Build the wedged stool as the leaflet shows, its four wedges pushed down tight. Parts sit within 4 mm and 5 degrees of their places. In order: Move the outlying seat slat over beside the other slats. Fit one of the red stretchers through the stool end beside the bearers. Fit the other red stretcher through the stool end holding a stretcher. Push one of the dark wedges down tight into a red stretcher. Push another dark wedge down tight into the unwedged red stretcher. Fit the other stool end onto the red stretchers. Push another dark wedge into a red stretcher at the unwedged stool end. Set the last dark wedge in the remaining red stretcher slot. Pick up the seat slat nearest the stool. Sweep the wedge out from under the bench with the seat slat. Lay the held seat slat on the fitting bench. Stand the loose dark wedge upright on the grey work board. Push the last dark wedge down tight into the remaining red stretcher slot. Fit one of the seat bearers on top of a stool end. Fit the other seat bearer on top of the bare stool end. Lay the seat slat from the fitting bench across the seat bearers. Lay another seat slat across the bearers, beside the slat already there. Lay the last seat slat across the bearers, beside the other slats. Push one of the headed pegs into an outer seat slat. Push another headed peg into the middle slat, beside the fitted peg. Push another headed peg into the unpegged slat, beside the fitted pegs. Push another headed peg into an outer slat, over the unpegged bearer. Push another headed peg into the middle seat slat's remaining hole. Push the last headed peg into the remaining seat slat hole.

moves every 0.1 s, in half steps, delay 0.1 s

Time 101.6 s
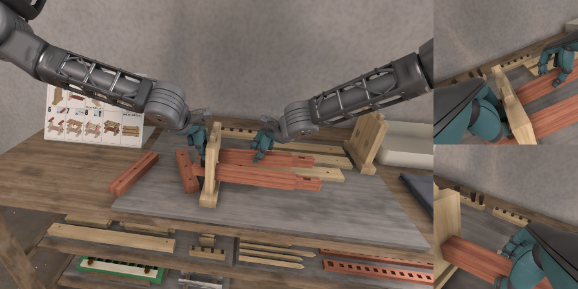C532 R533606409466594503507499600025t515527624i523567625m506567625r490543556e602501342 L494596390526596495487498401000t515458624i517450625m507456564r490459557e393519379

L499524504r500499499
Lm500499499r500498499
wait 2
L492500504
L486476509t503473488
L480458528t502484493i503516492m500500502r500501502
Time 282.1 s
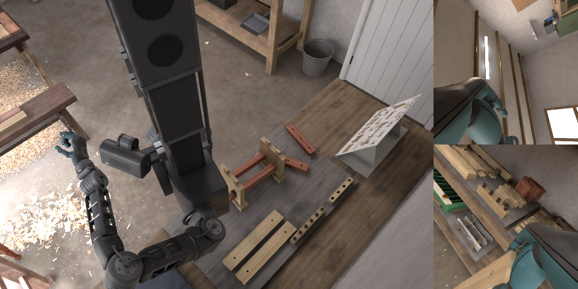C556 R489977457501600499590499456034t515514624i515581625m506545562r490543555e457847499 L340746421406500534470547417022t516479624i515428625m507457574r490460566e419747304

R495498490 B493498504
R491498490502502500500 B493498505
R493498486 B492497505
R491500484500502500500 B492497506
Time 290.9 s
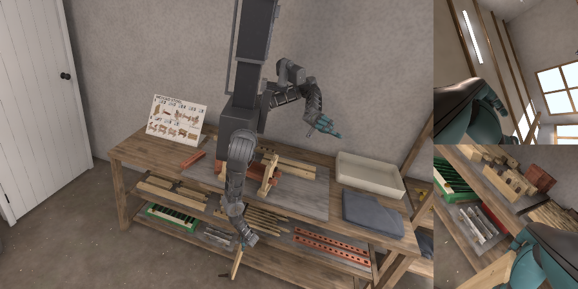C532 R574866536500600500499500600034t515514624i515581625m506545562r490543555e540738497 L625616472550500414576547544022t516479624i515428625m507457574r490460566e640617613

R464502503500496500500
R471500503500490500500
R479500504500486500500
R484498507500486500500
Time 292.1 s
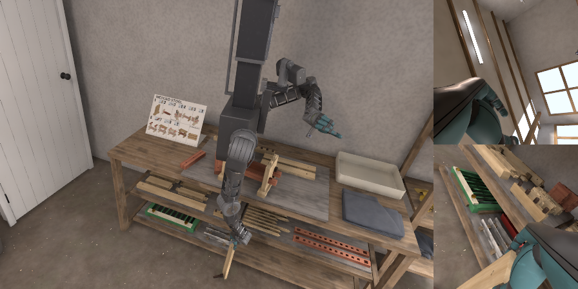C532 R557867538500600500477500597034t515514624i515581625m506545562r490543555e533738496 L625616472550500414576547544022t516479624i515428625m507457574r490460566e640617613

R459500490
R459498490
R463498491
R474500494
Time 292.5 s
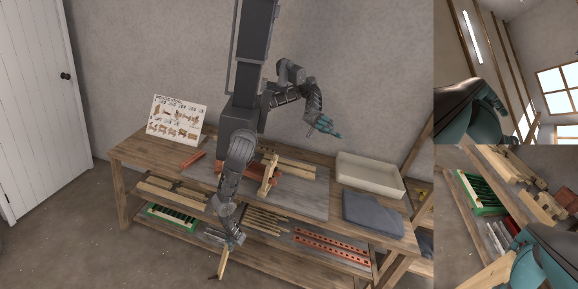C532 R549867536500600500478500597034t515514624i515581625m506545562r490543555e526737494 L625616472550500414576547544022t516479624i515428625m507457574r490460566e640617613

R492500499
hold
hold
R482498497
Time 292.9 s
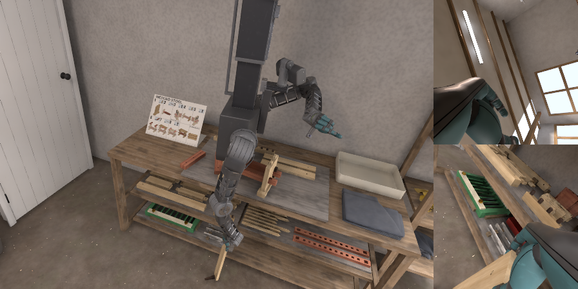C532 R547867535500600500478500597034t515514624i515581625m506545562r490543555e526737494 L625616472550500414576547544022t516479624i515428625m507457574r490460566e640617613

R464498492
R457500489
R462500487
R472500489500506500500
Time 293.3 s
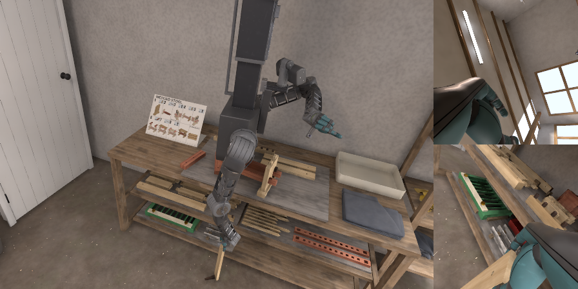C532 R540867534500600500478500597034t515514624i515581625m506545562r490543555e521736493 L625616472550500414576547544022t516479624i515428625m507457574r490460566e640617613

R480498490500512500500
R482498491500514500500
R483500489500514500500
R483500489500514500500
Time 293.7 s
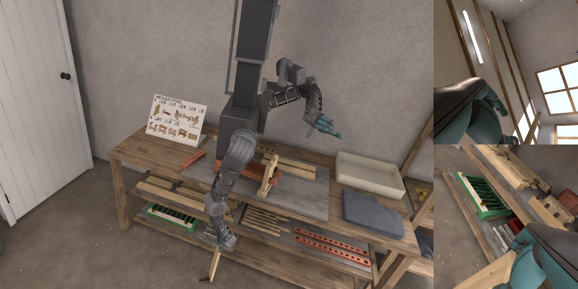C532 R536867531500600500485500599034t515514624i515581625m506545562r490543555e517735492 L625616472550500414576547544022t516479624i515428625m507457574r490460566e640617613

R483500489500516500500
R482498491500516500500
R482500492500514500500
R483500493500514500500
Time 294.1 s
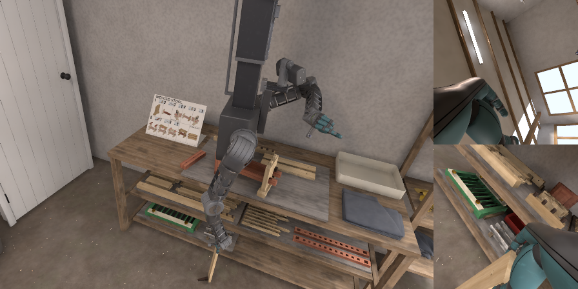C532 R532867529500600500497500600034t515514624i515581625m506545562r490543555e513734492 L625616472550500414576547544022t516479624i515428625m507457574r490460566e640617613

R484500491500514500500
R482498492500514500500
R480498492500514500500
R481498494500514500500
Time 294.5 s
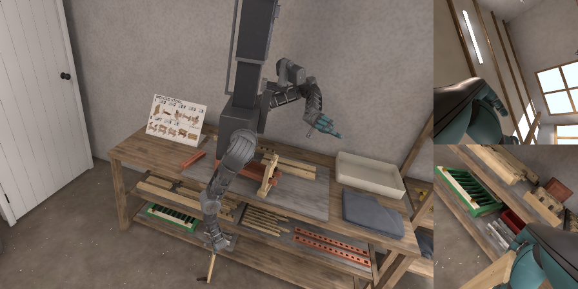C532 R528867527500600500508500600034t515514624i515581625m506545562r490543555e510733493 L625616472550500414576547544022t516479624i515428625m507457574r490460566e640617613

R481500494500514500500
R481500494500516500500
R481500494500516500500
R480498496500514500500
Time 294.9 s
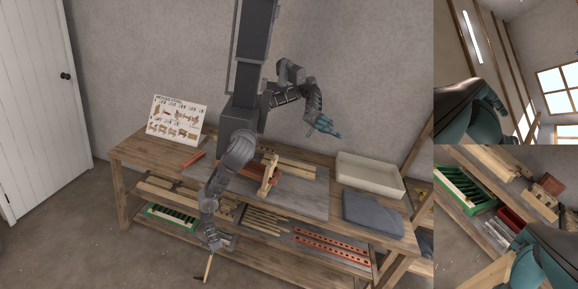C532 R525867526500600500518500598034t515514624i515581625m506545562r490543555e507732495 L625616472550500414576547544022t516479624i515428625m507457574r490460566e640617613

R482498497500514500500
R480498496500514500500
R479500498500514500500
R479500498499514502500
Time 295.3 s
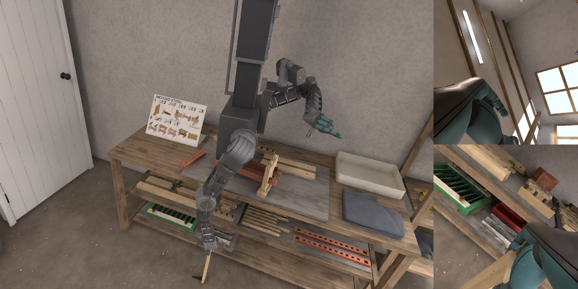C532 R521867525500600500528500596034t515514624i515581625m506545562r490543555e505731497 L625616472550500414576547544022t516479624i515428625m507457574r490460566e640617613

R480500501499514502500
R476498505
R471498508500504500500
R478500506
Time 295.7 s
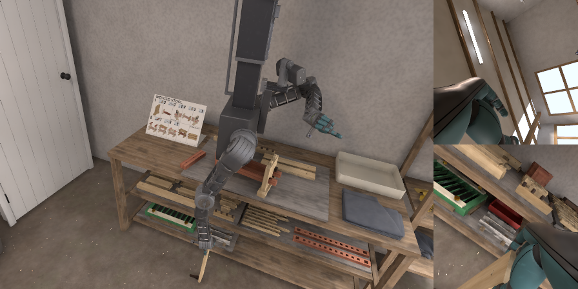C532 R516867526500600500535500594034t515514624i515581625m506545562r490543555e504730499 L625616472550500414576547544022t516479624i515428625m507457574r490460566e640617613

hold
hold
hold
hold
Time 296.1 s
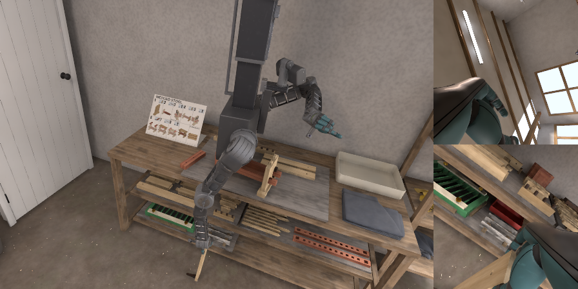C532 R514867526500600500536500593034t515514624i515581625m506545562r490543555e504730499 L625616472550500414576547544022t516479624i515428625m507457574r490460566e640617613

hold
B498500500
B492501500
B484502500
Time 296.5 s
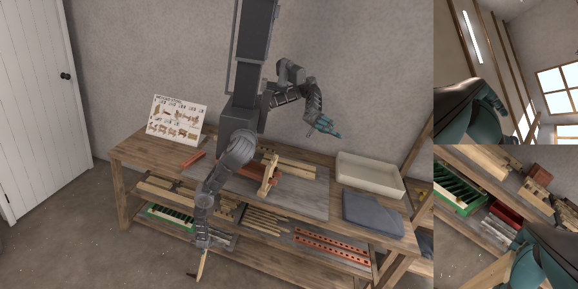C532 R514867526500600500536500593034t515514624i515581625m506545562r490543555e503730500 L625616472550500414576547544022t516479624i515428625m507457574r490460566e639617613

R492498503 B474503500
B466505500
B458506500
B451506500
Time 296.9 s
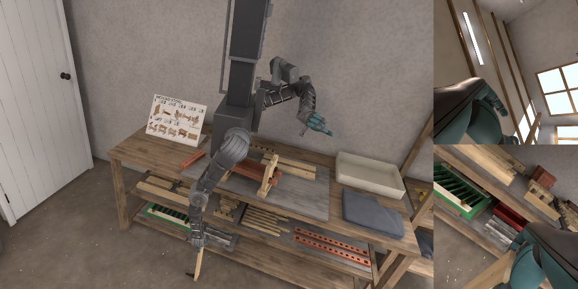C532 R503867530500600500536500593034t515514624i515581625m506545562r490543555e491730504 L614616477550500414576547544022t516479624i515428625m507457574r490460566e626617618

B444507500
B439508500
B434509500
B431509500
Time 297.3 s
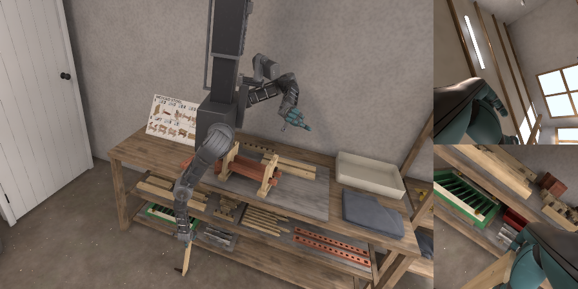C532 R477867540500600500536500593034t515514624i515581625m506545562r490543555e467730514 L588616486550500414576547544022t516479624i515428625m507457574r490460566e603617627

B429509500
B428510500
B428510500
B429509501
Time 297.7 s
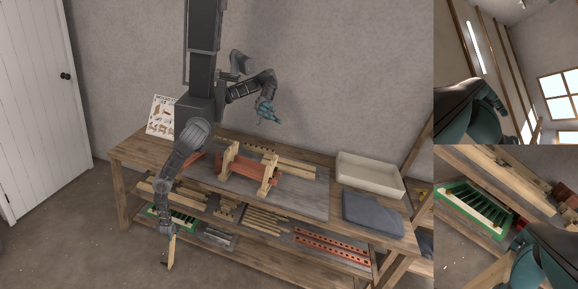C532 R452867550500600500536500593034t515514624i515581625m506545562r490543555e439730524 L563616496550500414576547544022t516479624i515428625m507457574r490460566e574617638

B432509501
B435509500
B440508500
B445507500
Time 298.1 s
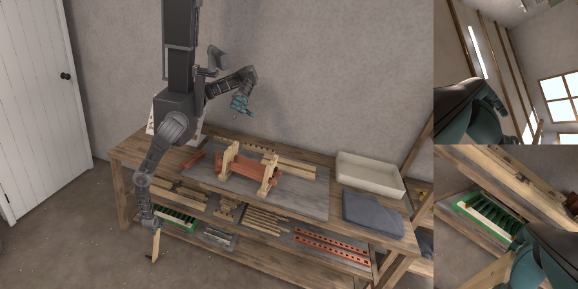C532 R425867560499600500536500593034t515514624i515581625m506545562r490543555e413730534 L536616507550500414576547545022t516479624i515428625m507457574r490460566e548617648

B451506500
B458505500
B466505500
B475504500
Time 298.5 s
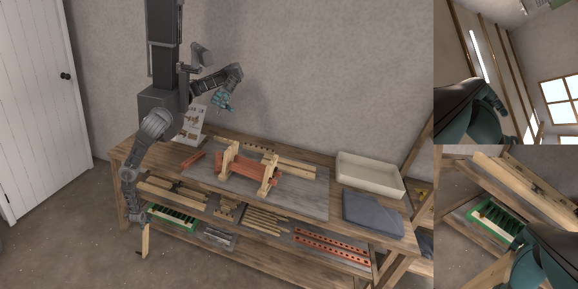C532 R406867567499600500535500593034t515514624i515581625m506545562r490543555e396730541 L517616514551500414576547545022t516479624i515428625m507457574r490460566e531617655

B484502500
B492501500
hold
hold
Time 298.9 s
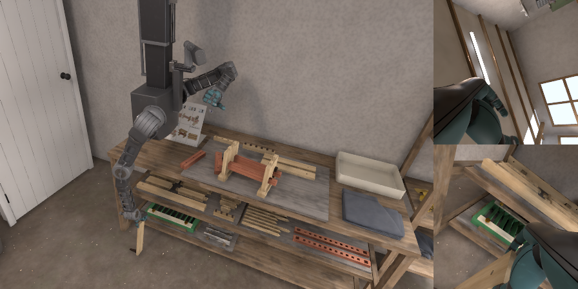C532 R401867569500600500536500593034t515514624i515581625m506545562r490543555e391730543 L512616516551500414576547545022t516479624i515428625m507457574r490460566e527617656

hold
hold
hold
hold
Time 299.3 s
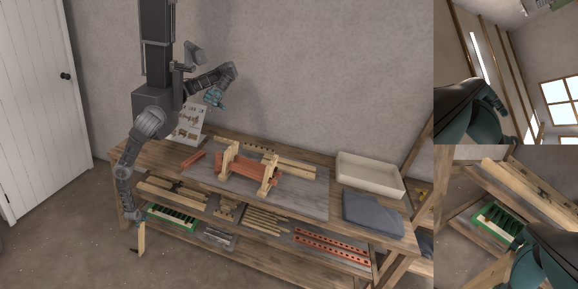C532 R402867569500600500535500593034t515514624i515581625m506545562r490543555e392730543 L512616516550500414576547544022t516479624i515428625m507457574r490460566e527617656

hold
hold
hold
B497500500
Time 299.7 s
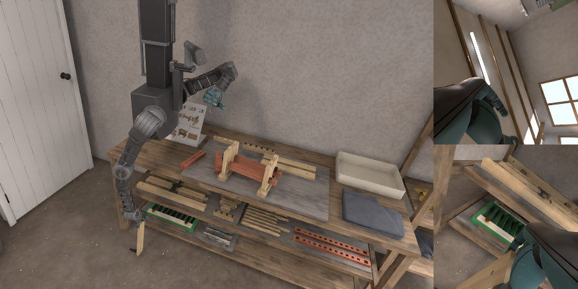C532 R402867570500600500535500593034t515514624i515581625m506545562r490543555e391730543 L512616516550500414576547544022t516479624i515428625m507457574r490460566e527617656

B490501500
B480503500
B471504500
B462505499
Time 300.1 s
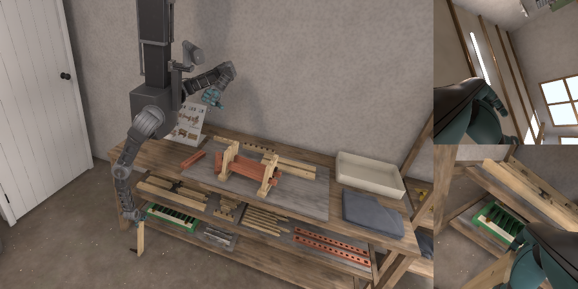C532 R397867571500600500535500593034t515514624i515581625m506545562r490543555e385730545 L508615518550500414576547544022t516479624i515428625m507457574r490460566e520617659

B455506499
B448507499
B442507500
B437508499
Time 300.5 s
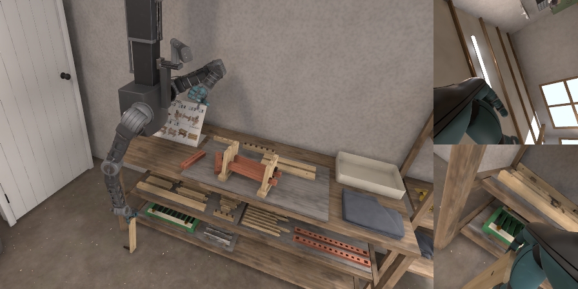C532 R378867578500600500536500593034t515514624i515581625m506545562r490543555e365730553 L489616525550500414576547544022t516479624i515428625m507457574r490460566e501617666

B433509499
B430509499
B428509499
B428509499
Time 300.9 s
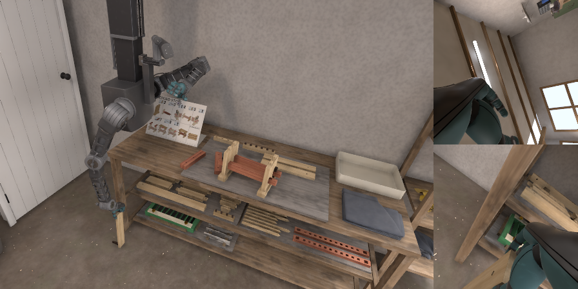C532 R351867589500600500536500593034t515514624i515581625m506545562r490543555e337730563 L462616535550500413576547544022t516479624i515428625m507457574r490460566e474617676

B428509499
B430509500
B433509500
B438508499
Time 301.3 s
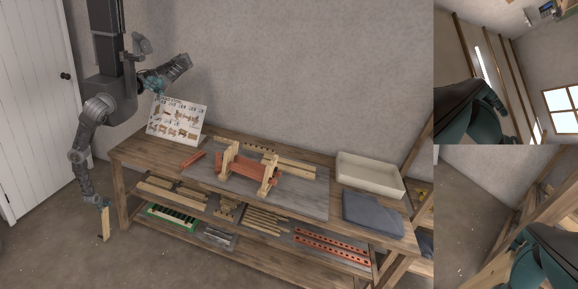C532 R323867600499600500536500593034t515514624i515581625m506545562r490543555e310730574 L433616545550500413576547544022t516479624i515428625m507457574r490460566e446617687

B443507499
B448506499
B455505500
B463505500
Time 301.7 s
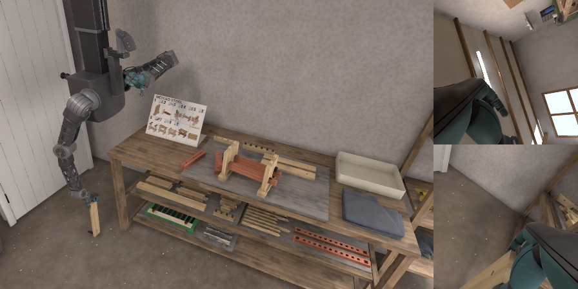C532 R300867608500600500536500593034t515514624i515581625m506545562r490543555e288730582 L411616554550500413576547544022t516479624i515428625m507457574r490460566e425617695

B472504500
B481502499
B490501499
hold
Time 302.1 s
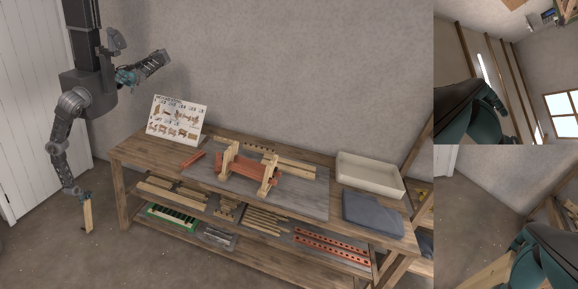C532 R290867613500600500536500593034t515514624i515581625m506545562r490543555e280730586 L400616558550500413576547544022t516479624i515428625m507457574r490460566e417617698

hold
hold
hold
hold
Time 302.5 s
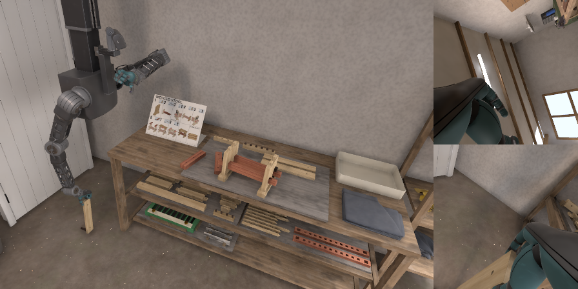C532 R291867612500600500537500593034t515514624i515581625m506545562r490543555e280730586 L401616557550500413576547544022t516479624i515428625m507457574r490460566e417617698

hold
hold
hold
hold
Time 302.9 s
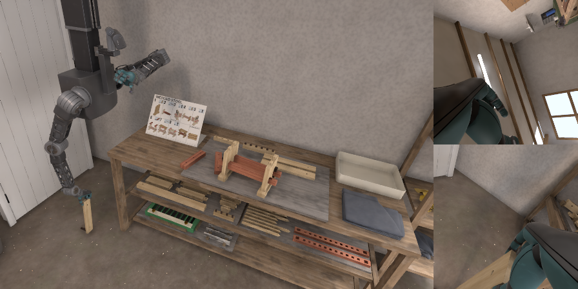C532 R290867612500600500536500593034t515514624i515581625m506545562r490543555e280730586 L401616557550500413576547544022t516479624i515428625m507457574r490460566e417617698

hold
R500494500e500496500 L500494500
R500484500e498484499 L500486500e500486500
R500472500e498472499 L500474500e500474500
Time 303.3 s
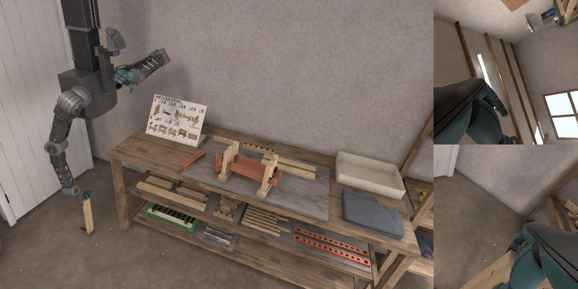C532 R290866612500600500536500593034t515514624i515581625m506545562r490543555e280729586 L400615558550500413576547544022t516479624i515428625m507457574r490460566e417616698

R500464500e500464500 L500464500e500464500
R500454500e492454499 L500454500e500456500
R500444500e479446498 L500446500e497452501
R500446500e481446499 L500446500e497452501
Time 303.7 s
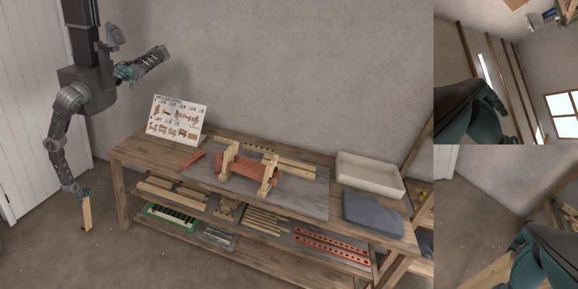C532 R291858613500600500537500593034t515514624i515581625m506545562r490543555e278719585 L400607558550500413576547544022t516479624i515428625m507457574r490460566e416607698

R498452499e492454499 L500454500e500456500
R502456501e500458500 L500458500e500458500
R500456500e500456500 L500458500e500458500
R498460499e504458500 L500460500e500458500
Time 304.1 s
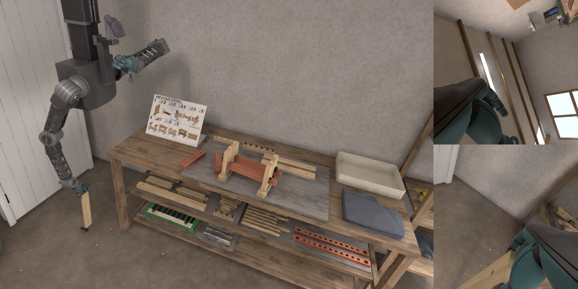C532 R290848613500600500536500593034t515514624i515581625m506545562r490543555e277710585 L400596558550500413576547544022t516479624i515428625m507457574r490460566e416598698

R498458499e501458498 L500460500e500458500
R502456501e498456499 L500456500e500458500
R502458501e500458500 L500456500e500458500
R500458500e500458500 L500458500e500458500
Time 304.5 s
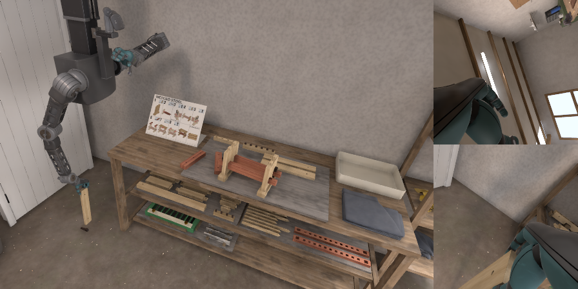C532 R290839613500600500536500593034t515514624i515581625m506545562r490543555e277701585 L400587558549500413577547544022t516479624i515428625m507457574r490460566e416589698

R500456500e498456499 L500458500e500458500
R498456499e500456500 L500458500e500458500
R499456497e500456500 L500458500e500458500
R500456500e500456500 L500458500e500456500
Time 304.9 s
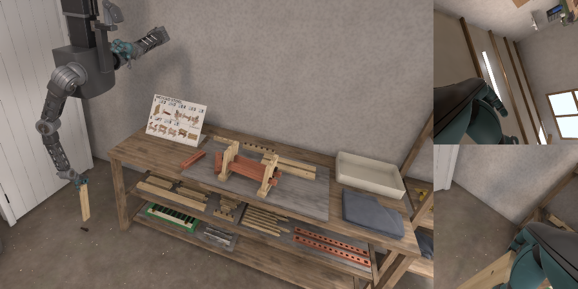C532 R290829612500600500536500593034t515514624i515581625m506545562r490543555e277692585 L400577558550500413576547544022t516479624i515428625m507457574r490460566e416580698

R502456501e500456500 L500456500e500456500
R500456500e500456500 L500456500e500456500
R500458500e504458502 L500460500e500458500
R500466500e516464502 L500466500e503460499
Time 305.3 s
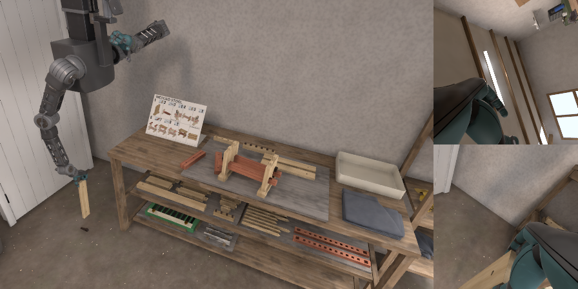C532 R290821612500600500536500593034t515514624i515581625m506545562r490543555e277683585 L400569558550500413576547544022t516479624i515428625m507457574r490460566e416571698

R500476500e521476502 L500478500e503470499
R502488501e514488502 L500488500
Re502498501
hold
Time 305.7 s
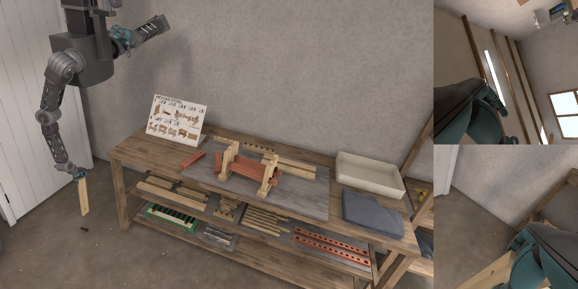C532 R291817612500600500536500593034t515514624i515581625m506545562r490543555e281680586 L401565558550500413576547544022t516479624i515428625m507457574r490460566e417567698

hold
hold
hold
B495501502
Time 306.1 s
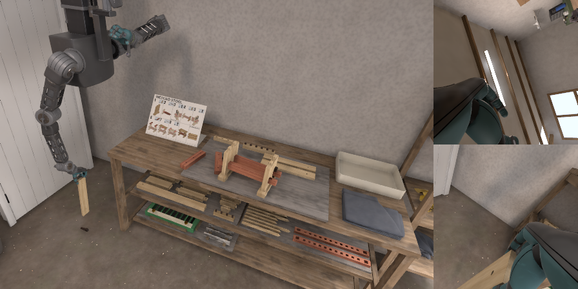C532 R290817612500600500537500593034t515514624i515581625m506545562r490543555e280680586 L400565558550500413576547544022t516479624i515428625m507457574r490460566e417567698

B484502507
B469503514
B455506519
B445508523
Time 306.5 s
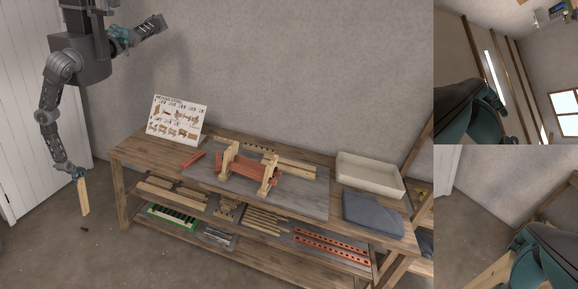C532 R284817614500600500534500594034t515514624i515581625m506545562r490543555e272680588 L395565562552500414575547546022t516479624i515428625m507457574r490460566e404567705

B440509526
B440511527
B443511525
L502500501 B450510522
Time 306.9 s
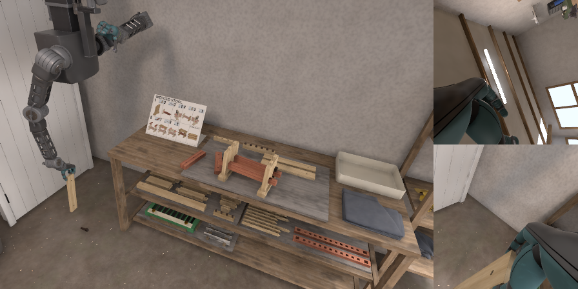C532 R262817622499600500527500596034t515514624i515581625m506545562r490543555e253680595 L377565578558500419572547551022t516479624i515428625m507457574r490460566e376567721

B462509517
B476507511
B490503505
hold
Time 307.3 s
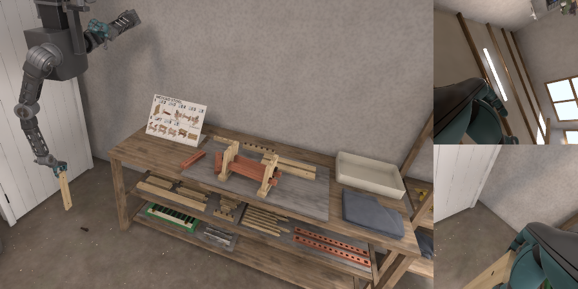C532 R250817626500600500523500597034t515514624i515581625m506545562r490543555e244680598 L367566588562500421569547554022t516479624i515428625m507457574r490460566e363567729

hold
hold
hold
hold
